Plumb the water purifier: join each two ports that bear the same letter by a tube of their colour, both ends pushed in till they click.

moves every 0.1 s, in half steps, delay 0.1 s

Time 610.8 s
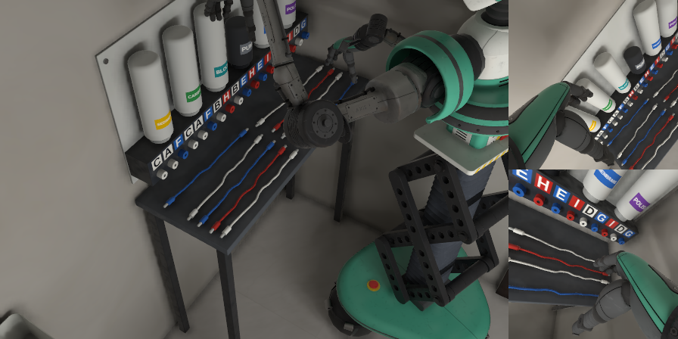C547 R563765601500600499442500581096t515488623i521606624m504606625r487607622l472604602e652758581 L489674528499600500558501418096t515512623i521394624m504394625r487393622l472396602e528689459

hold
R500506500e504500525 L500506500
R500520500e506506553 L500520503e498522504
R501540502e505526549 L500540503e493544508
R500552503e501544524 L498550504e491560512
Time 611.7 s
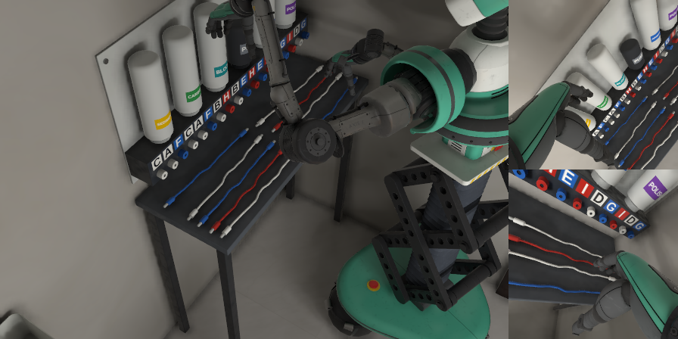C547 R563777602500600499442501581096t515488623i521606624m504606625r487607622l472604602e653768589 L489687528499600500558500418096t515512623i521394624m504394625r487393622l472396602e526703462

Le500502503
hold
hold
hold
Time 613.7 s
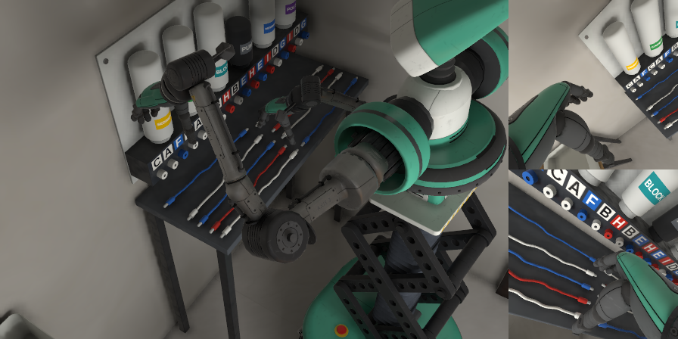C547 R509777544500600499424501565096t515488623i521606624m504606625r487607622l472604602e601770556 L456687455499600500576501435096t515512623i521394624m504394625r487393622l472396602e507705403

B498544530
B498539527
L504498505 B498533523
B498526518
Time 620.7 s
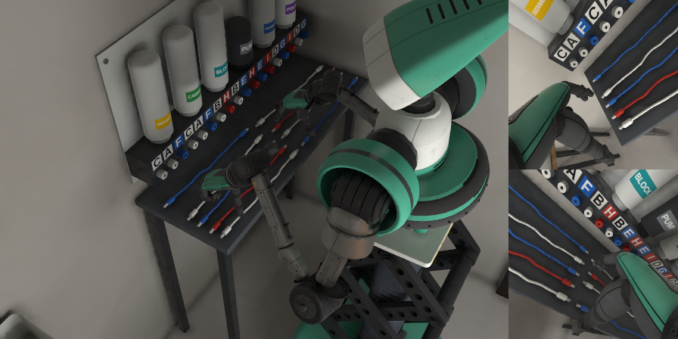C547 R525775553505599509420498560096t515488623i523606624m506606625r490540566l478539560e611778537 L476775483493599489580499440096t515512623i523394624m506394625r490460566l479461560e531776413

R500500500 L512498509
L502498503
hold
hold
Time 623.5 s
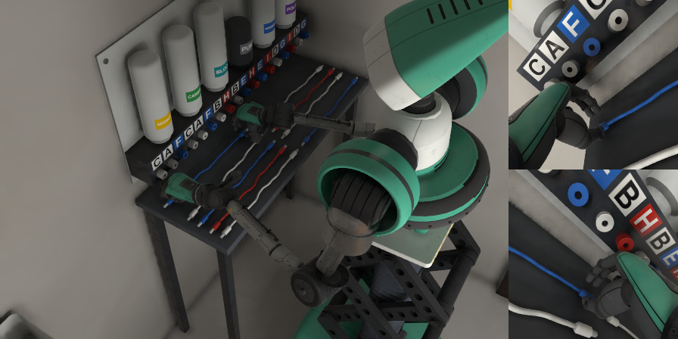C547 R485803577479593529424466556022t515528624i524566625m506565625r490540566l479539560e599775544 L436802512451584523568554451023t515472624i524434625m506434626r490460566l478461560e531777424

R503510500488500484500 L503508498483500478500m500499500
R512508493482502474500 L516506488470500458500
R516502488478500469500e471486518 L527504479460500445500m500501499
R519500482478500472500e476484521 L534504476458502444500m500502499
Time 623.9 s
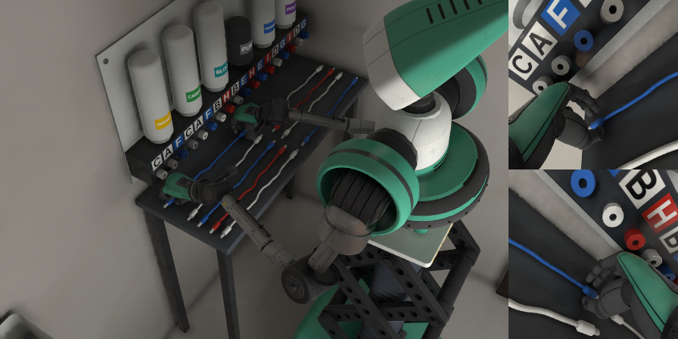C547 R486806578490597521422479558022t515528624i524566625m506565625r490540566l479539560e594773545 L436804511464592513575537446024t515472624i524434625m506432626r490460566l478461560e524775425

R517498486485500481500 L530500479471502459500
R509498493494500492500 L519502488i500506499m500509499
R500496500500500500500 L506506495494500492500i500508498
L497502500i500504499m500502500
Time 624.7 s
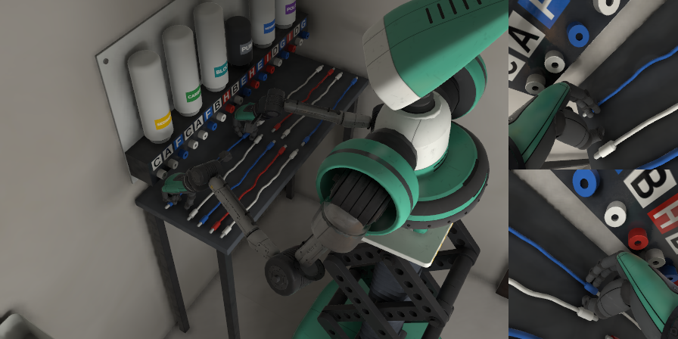C547 R489805575502599512420495559023t515528624i524566626m506566625r490540566l479539560e591771548 L442804507490599495581505441023t515472624i523435625m506434625r490460566l478461560e517772428

Li501500500
hold
hold
hold
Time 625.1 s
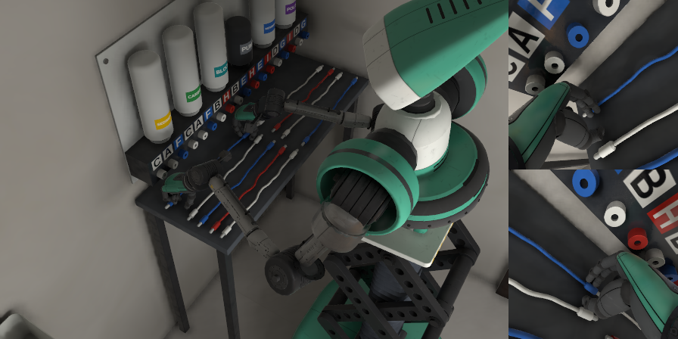C547 R489805575502599512420495559023t515528624i524566626m506566625r490540566l479539560e592771548 L442804507490599495581505441023t515472624i524435625m506434625r490460566l478461560e517772428

R505488496502500503500 L505488496502500503500
R508478494505502506500 L508480494505500506500
R509474493509502511500 L509476493507500509500
R508478494510502513500 L508478494507500509500
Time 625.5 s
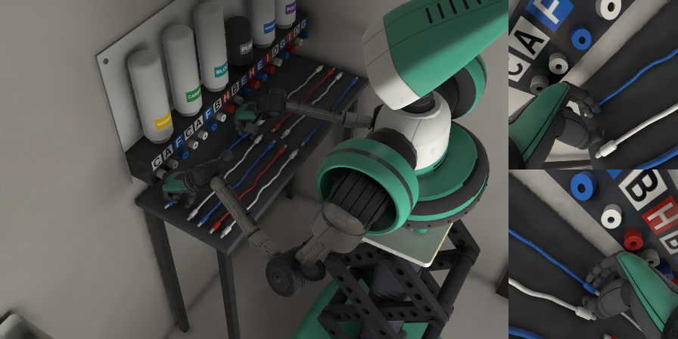C547 R489803574500599513420492560023t515528624i524566626m506566625r490540566l479539560e593772548 L443802507488599496581508441023t515472624i524435625m506434625r490460566l478461560e518773427

R505486496507502509500 L505486496506500508500
hold
hold
hold
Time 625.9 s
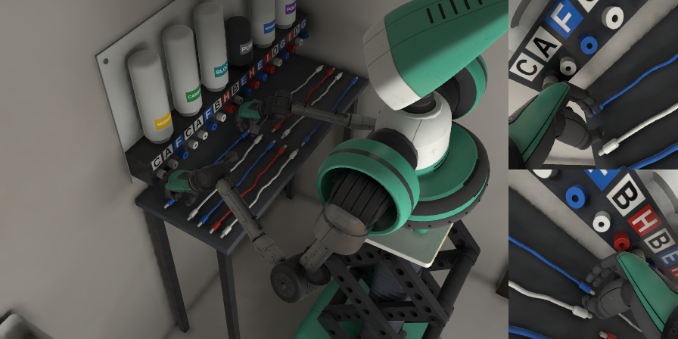C547 R490800574494598518422484560023t515528624i524566626m506566625r490540566l479539560e596773547 L444799506483598500580514442023t515472624i524435625m506434625r490460566l478461560e520774424

L500498500
hold
hold
L500498500
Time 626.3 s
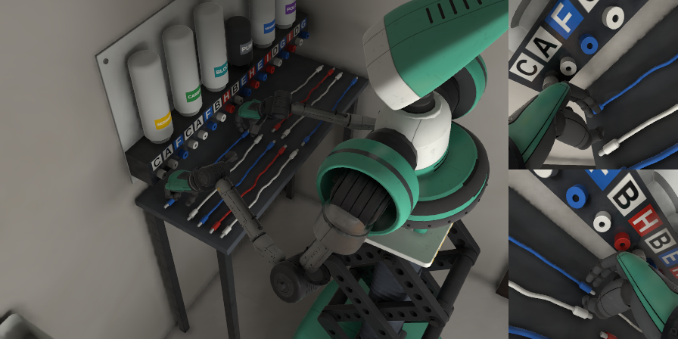C547 R490800574494598518422484560023t515528624i524566626m506566625r490540566l479539560e596773547 L444799506483598500580514442023t515472624i524435625m506434625r490460566l478461560e520774424

hold
L502498499
hold
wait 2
R500500500501500502500 L497498502505500506500
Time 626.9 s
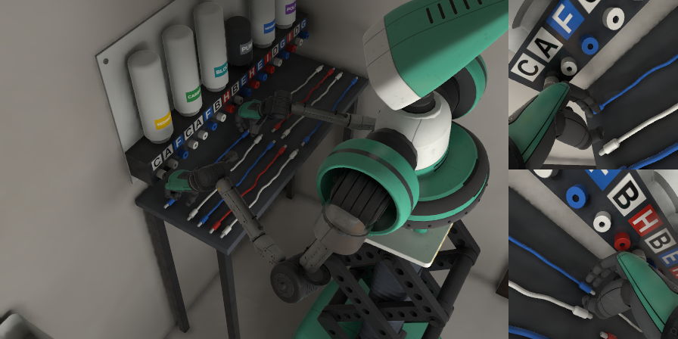C547 R490800574494598518422484560023t515528624i524566626m506566625r490540566l479539560e596773547 L444799506483598500580514442023t515472624i524435625m506434625r490460566l478461560e520774424

L494498505510500513500
R500500500501500502500 L492498506512500519500
R498498501501500502500 L491498505512500519500
L494498505509500511500
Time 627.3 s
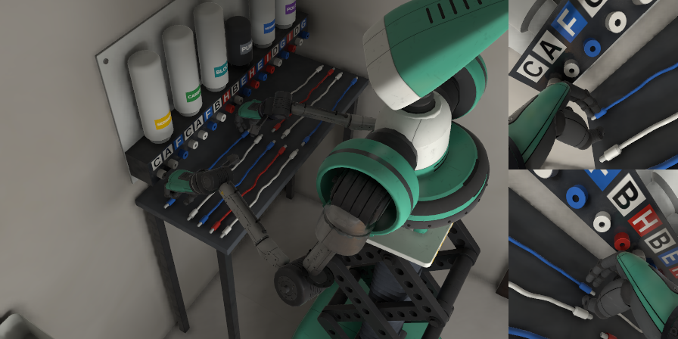C547 R490800574493598519422483560023t515528624i524566626m506566625r490540566l479539560e596773547 L442798507474596506578525443023t515472624i524435625m506434625r490460566l478461560e522774422

L497498502504500505500
R500500500
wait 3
L500500500
L500502500
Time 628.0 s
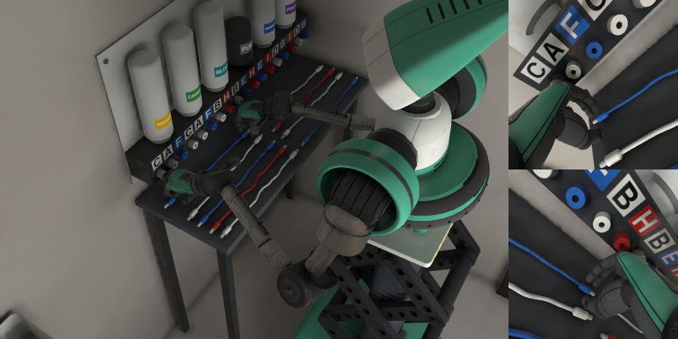C547 R490800574493598519422483560023t515528624i524566626m506566625r490540566l479539560e596773547 L442798508470595509577529443023t515472624i524435625m506434625r490460566l478461560e524775421

hold
hold
hold
R495506504502500503500 L486506508514498517500
R491510507506500508500 L472510517525498531500
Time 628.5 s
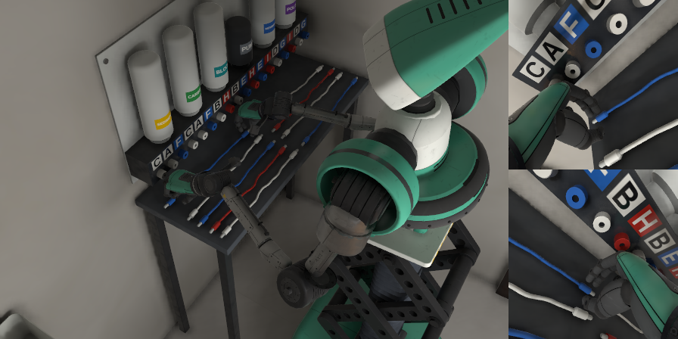C547 R490800574493598519422483560023t515528624i524566626m506566625r490540566l479539560e596773547 L442798508470595509577529443023t515472624i524435625m506434625r490460566l478461560e524775421

R487514510509500511500 L474514518523500533500
R486514511510500513500 L480510516514502522500
R486518511504500505500 L484514512m500499501
R487518510496500495500 L487516510499500498500m500499501
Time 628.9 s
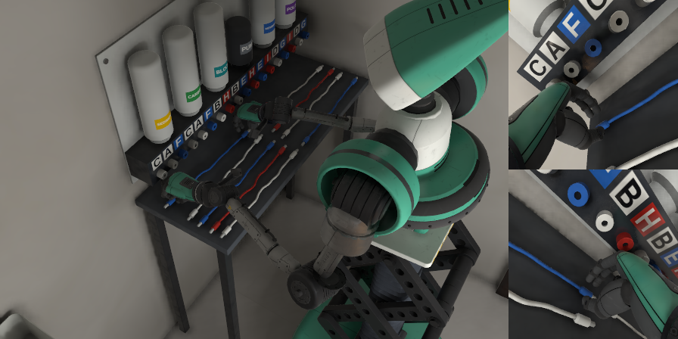C547 R487802576487596524423475559023t515528624i524566626m506566625r490540566l479539560e597773546 L437801511453586521570551449022t515472624i524435625m506435625r490460566l478461560e530777422

R491514507493500491500 L492516506493500491500m500499501
R497512502490500487500 L497512502488500481500
R506508498488500484500 L508508491477500467500
R511504494484500480500 L522506483466500453500
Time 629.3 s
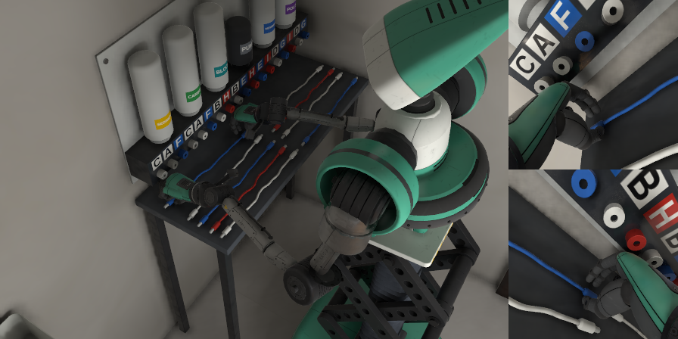C547 R486806577492598520422481560023t515528624i524566626m506566625r490540566l479539560e594772547 L435804512457589519572546447022t515471624i524435625m506434626r490460566l478461560e527776424

R514502489485500481500 L533504477462500448500m500500499
R513498487489500486500 L534504478467502455500t500503501
R509494493496500495500 L523502484479502473500m500503499
R502490499501500502500 L509498493494500492500
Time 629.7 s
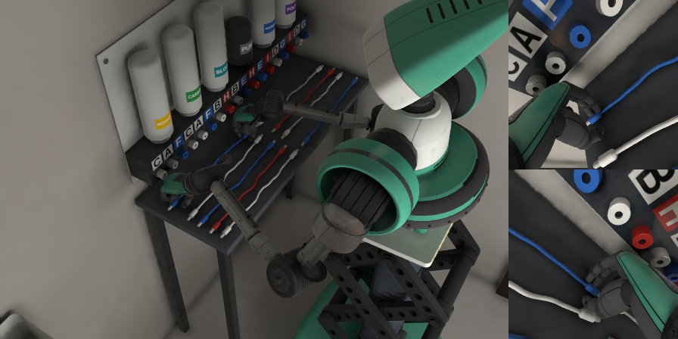C547 R489807575504599511421496561022t515528624i524566626m506566625r490540566l479539560e591771547 L441805508486599498580510441024t515472624i524434625m506432626r490460566l478461560e517772427

R498492501504500505500 L502498499m500502500
R498496501 Lt500499500m500502500
Li499500501
hold
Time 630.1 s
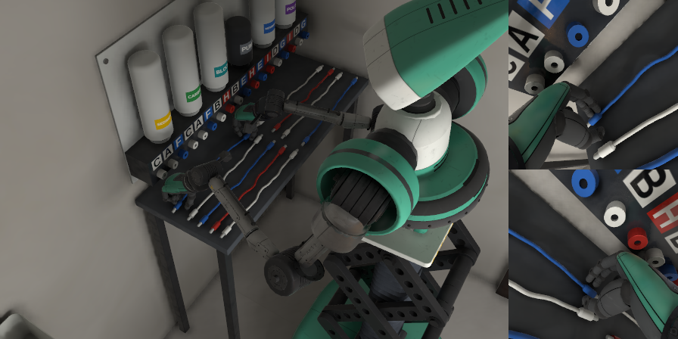C547 R489805575502599512421494561022t515528624i524566626m506566625r490540566l479539560e591771547 L442804507490599495581505441024t515473625i524434625m506434625r490460566l478461560e517772427

Lm500502499
hold
hold
hold
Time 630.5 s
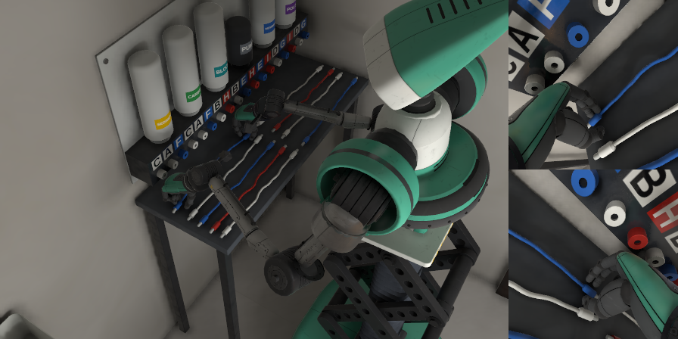C547 R489805575502599512421494561022t515528624i524566626m506566625r490540566l479539560e591771547 L442804507490599495581505441022t515472625i523435626m506434625r490460566l478461560e517772427

R497500500501508502500e495498504 L497500502502480506500i500500499
R496500498501514502500e492496506 L494498505505462509500
R494502499499512498500 L492502509505468509500m500500501
R494506502496504495500e487490513 L491504507504486505500m500499501
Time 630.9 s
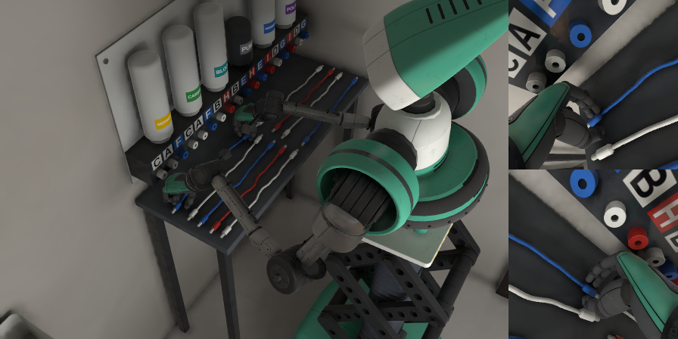C547 R488805575502599512424494564022t515528624i524566626m506566625r490540566l479539560e591771548 L442804507487599495587509452022t515472625i523435625m506435625r490460566l478461560e519773430

R496508501495500494500e490490513 L491508505500498500500
R500508503496500495500 L496508501498500497500
R500504500 L498504501498500497500
hold
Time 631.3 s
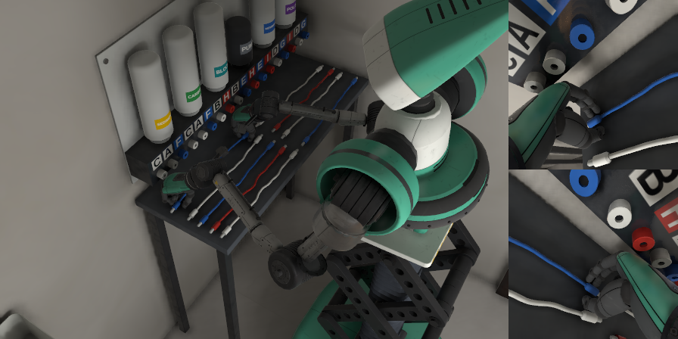C547 R488807575505599510425498566022t515528624i524566626m506566625r490540566l479539560e588769550 L440805508487599495590510457022t515472625i523435625m506435626r490460566l478461560e519773432

hold
hold
R498498497 L500498500t500501500
R496496495t500499500 L500496500
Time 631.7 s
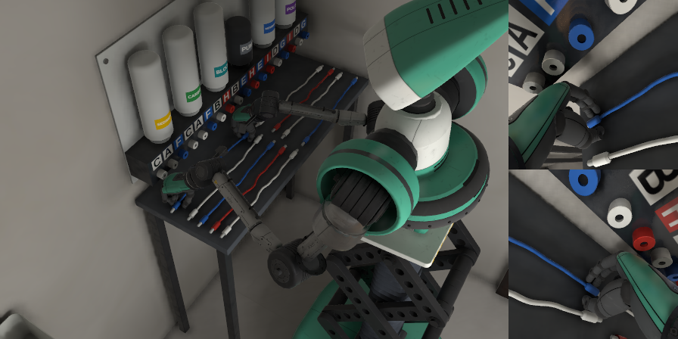C547 R488807575506599509425498566022t515528624i524566626m506566625r490540566l479539560e588769550 L440805508487599494590509457022t515472625i523435625m506435626r490460566l478461560e518773433

R495498497 L500500500
R497502500 L502504499
R500504500 L502504499
hold
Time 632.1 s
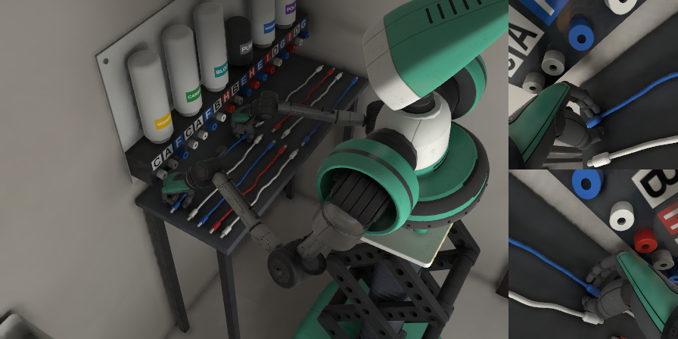C547 R487807574506599509425498566023t515527624i524566626m506566625r490540566l479539560e588769549 L440805509487599494590509457022t515472624i523435625m506435626r490460566l478461560e519773433

hold
hold
Rt500505500i500495500m500495500 Lt500495500i500504500m500506499
hold
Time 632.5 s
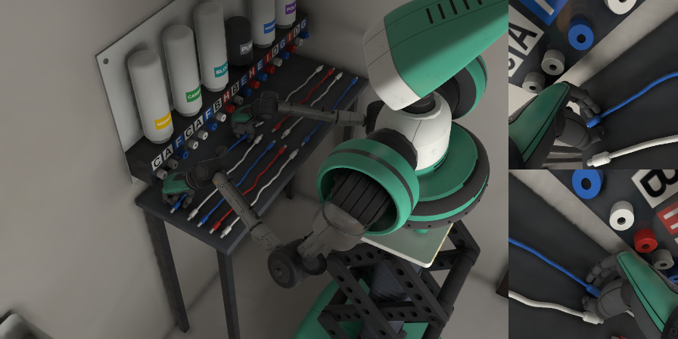C547 R487807574505599509425498566023t515528624i524566626m506565625r490540566l479539560e588769549 L440805508487599494590509457022t515472624i523435625m506435626r490460566l478461560e519773433

Ri500494500m500494500
Rt500504500i500494500m500494500 Lt500495500i500504500m500504500
Rt500504500i500494500m500494500 Lt501495500m500504500
Rt500504500i500493499m500499499 Lt501495500i500504500m500502500
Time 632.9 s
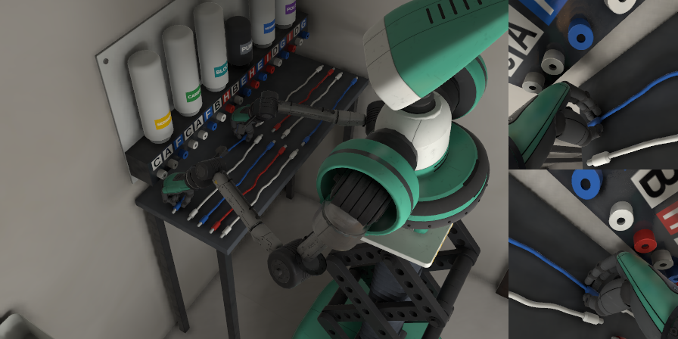C547 R487807574505599509425498566011t515533624i524560626m506559626r490540566l479539560e588769549 L440805508487599494590509457011t514467625i523440625m506441625r490460566l478461560e519773433

Rt500499500i500493499 Lt501500500i500504500m500499500
Rt500502500i500496500m500497499 Li500504500
Rt501510497i499495498m500493498r500500499l500500499 Li500504500
Rt502519494i498493497m500490497r500500497l500500497 Lt501490497i500502499m500504498r500500499l501500499
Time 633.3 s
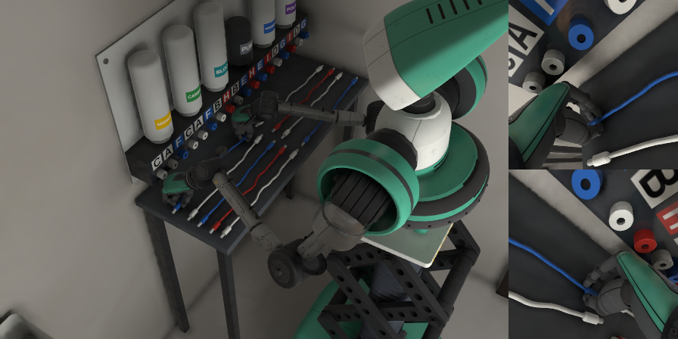C547 R487807574505599509425498566009t515532625i524555626m506558625r490540566l479539560e588769549 L440805508487599494590509457009t515466625i524444626m506440625r490460566l478461560e519773433

Rt502525491i497489495m499488495 Lt502482494i499506497m499508497r500500497l501500497
Rr500500497l501500497 L500502500t503476491i498509496m499511496
R508498497r500500497l501501498 L505498496t502484495i498506498m499507498r500500497l501500497
R515490490l501501498 L515490490m500507497r500500497l501500498
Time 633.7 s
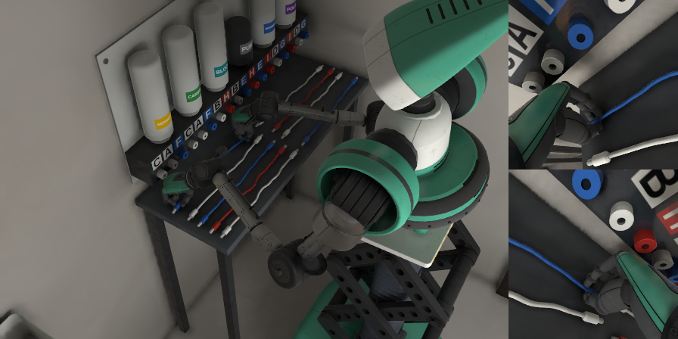C547 R487807574505599509425498566006t515535625i524555626m506557626r490540563l479539556e588769549 L440806508487599494590509457006t515463624i524443625m506442625r490460563l479461557e519773433

R531470481m500488494r500500497l500500498 L528472481t502484494i499507497m500508496r500500497l500500498
R543446471l500500498 L543446471t502485495r500500497l500500498
R547434469r500501497l500500498 L547434469t501491497i499505498m500505498r500500497l500500498
R537438473 L537438476t500493498i499503499m500504499r500499499l500499499e503500478
